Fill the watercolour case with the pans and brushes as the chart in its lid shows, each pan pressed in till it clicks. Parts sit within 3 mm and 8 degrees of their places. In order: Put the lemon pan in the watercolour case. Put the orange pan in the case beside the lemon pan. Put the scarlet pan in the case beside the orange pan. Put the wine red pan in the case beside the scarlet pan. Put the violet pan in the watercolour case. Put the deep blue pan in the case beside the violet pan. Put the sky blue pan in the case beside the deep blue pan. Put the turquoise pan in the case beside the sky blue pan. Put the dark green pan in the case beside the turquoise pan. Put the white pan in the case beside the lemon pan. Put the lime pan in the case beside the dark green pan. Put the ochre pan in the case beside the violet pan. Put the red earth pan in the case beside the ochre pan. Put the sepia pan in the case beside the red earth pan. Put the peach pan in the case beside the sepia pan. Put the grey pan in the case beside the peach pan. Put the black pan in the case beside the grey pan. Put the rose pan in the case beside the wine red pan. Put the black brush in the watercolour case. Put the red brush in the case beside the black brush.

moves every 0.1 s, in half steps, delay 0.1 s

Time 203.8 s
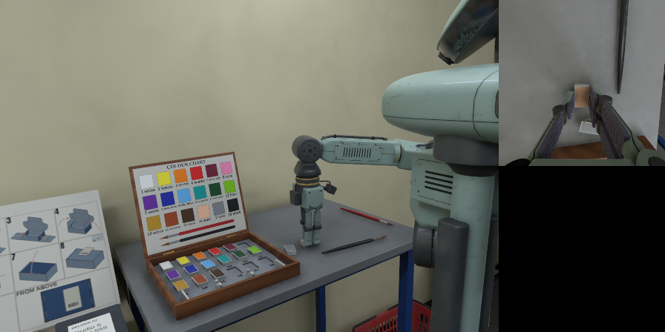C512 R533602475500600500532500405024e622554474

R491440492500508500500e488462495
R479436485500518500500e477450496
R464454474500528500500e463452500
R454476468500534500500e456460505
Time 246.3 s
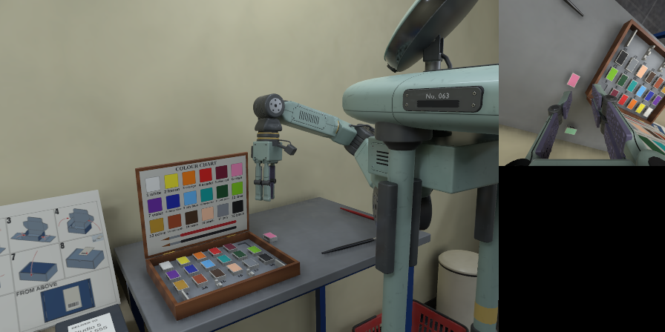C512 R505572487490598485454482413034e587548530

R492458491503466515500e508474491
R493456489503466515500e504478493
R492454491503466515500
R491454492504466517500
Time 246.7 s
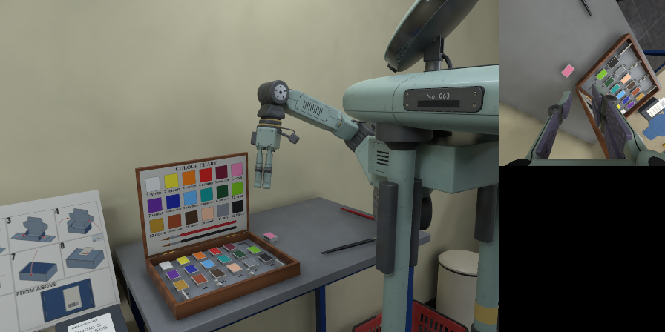C512 R504562485483597483480480404034e587545529

R490454494506466518500
R490452497506466518500
R487452500506468518500e500484494
R484452500507468519500e506472490
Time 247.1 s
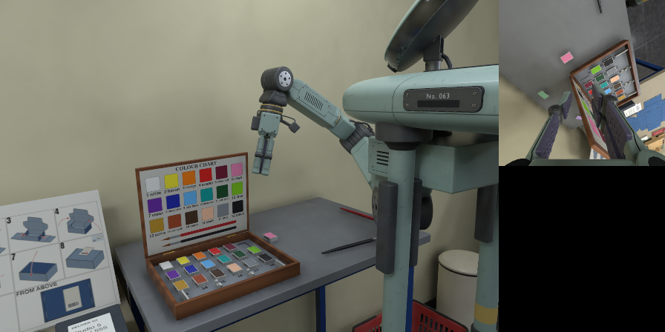C512 R501552484474595482507483402034e584545529

R483450496507468519500e495482493
R477450496507468519500
R471452494509468521500
R461452487509468521500
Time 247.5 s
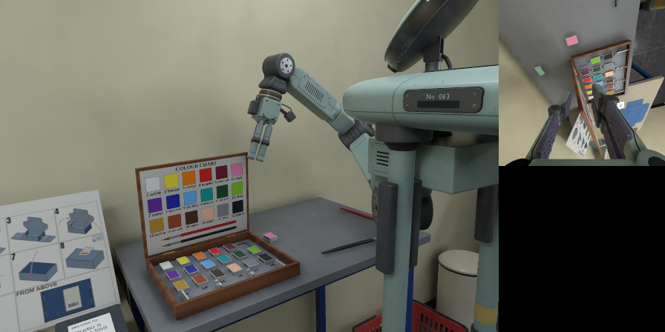C512 R496541483465592480532492406034e580542528

R449454480509470521500
R438466471506476518500
R429486460501486514500e448490490
R437512462498494509500e460500495
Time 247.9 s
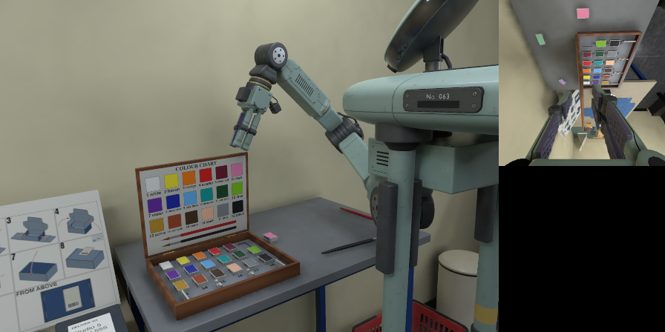C512 R484534477458588477549500413034e568540526

R457534474e477514502
R472544484e489522507
R479540490e492520506
R488526492e496514505
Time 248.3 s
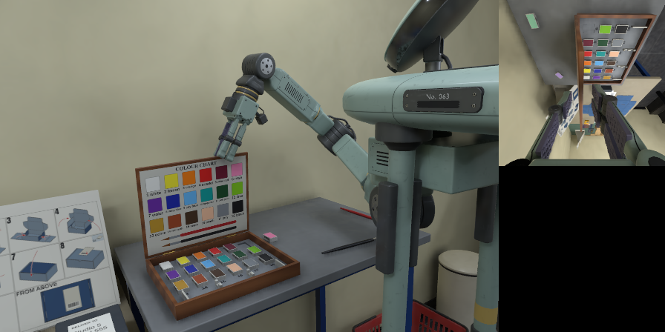C512 R476542473457587476550501413034e564543526

R497512497
R500504500
hold
hold
R494498510
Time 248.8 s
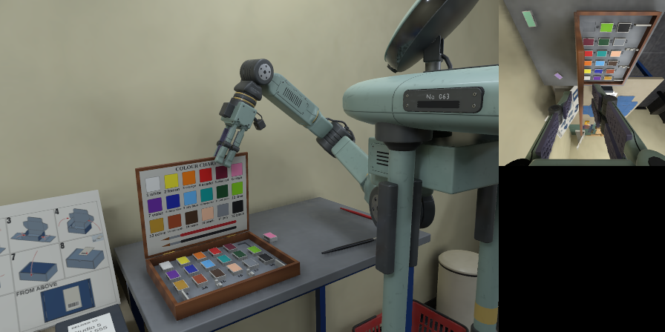C512 R476544473457587476549501413034e564544527

R489498522
R484500531
R481500534
R480500536
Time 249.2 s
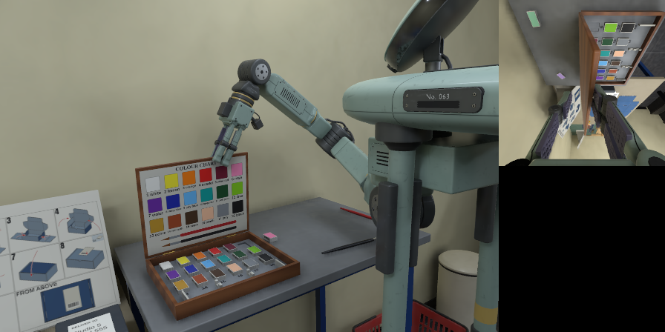C512 R473543478457587476549500413034e563545527

R479502537
R477504536e497504500
R477506536e497502500
R483506533e494504500
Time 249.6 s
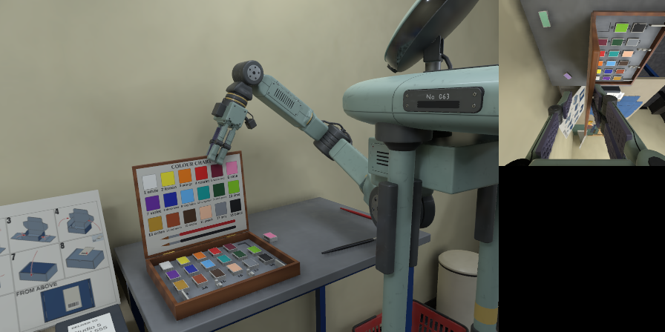C512 R469544485457587475550500413034e562546527

R485506530e496506502
R487506521e497504500
R490504515
hold
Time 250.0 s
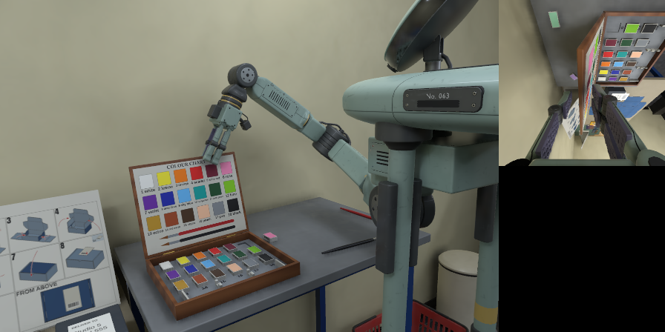C512 R466545491457587476550500413034e561547527

hold
hold
R504496495
R509488492
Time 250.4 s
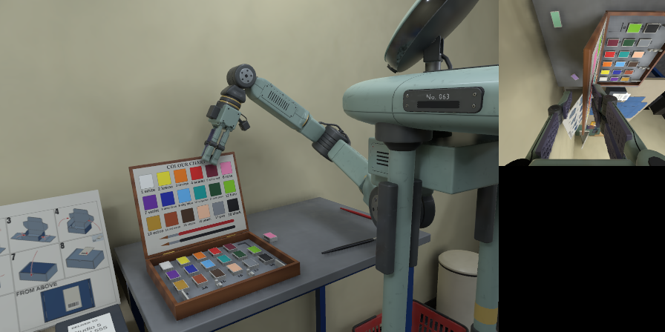C512 R465545491457587476549500413034e561547527

R524464500
R535442514
R534450534498502499500
R527476549498506496500e521486500
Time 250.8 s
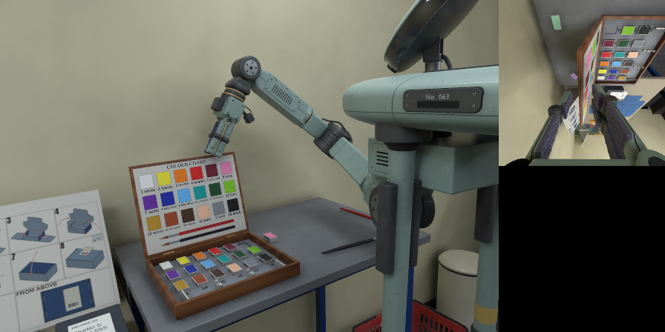C512 R471536494456587476549500413034e563543526

R528496572495514490500e531492503
R538508585495522488500
R542524570493530484500
R541538548494534482500
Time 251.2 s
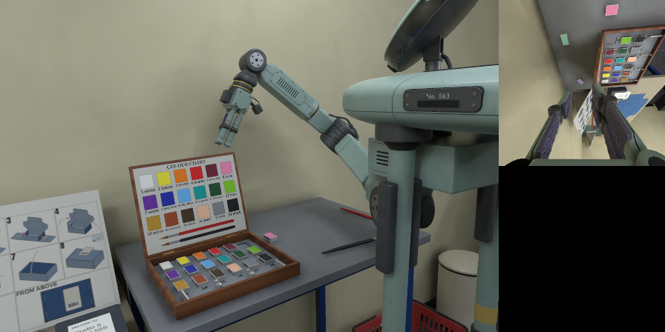C512 R478536508459589478538494408034e570543527

R537546524494534482500
R536548510494534482500
R534550497494534482500e537504503
R532550490494534482500e537498500
